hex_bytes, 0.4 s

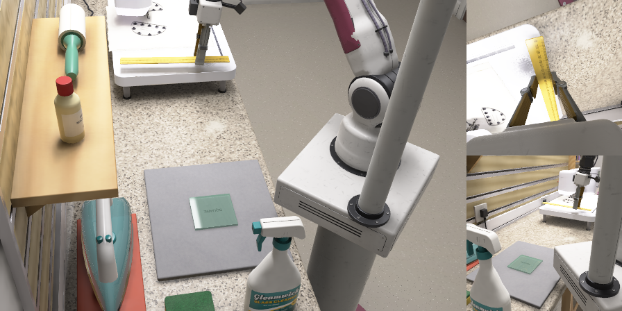R -43 836 1380, -13 99 -3, 13 -1 -99, 33. Camera 1719, 4 66 75, 100 -6 0

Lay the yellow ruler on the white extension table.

82B6C08B97F27FF79DD71
